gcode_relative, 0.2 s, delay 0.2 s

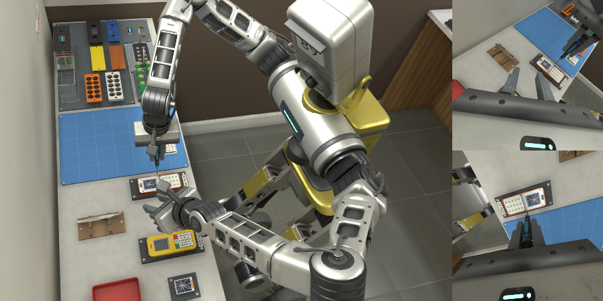R 416 -114 114, 0 0 -100, 99 -14 0, 16. L 461 42 139, 37 -67 -64, -88 -48 0, 34. Base. Camera 572 534 1006, -30 -54 -78, -93 34 12

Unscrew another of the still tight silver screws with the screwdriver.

T1 G91 G1 X0.0 Y0.0 Z-1.5 A0.2 B0.2 C-0.1 S0.3
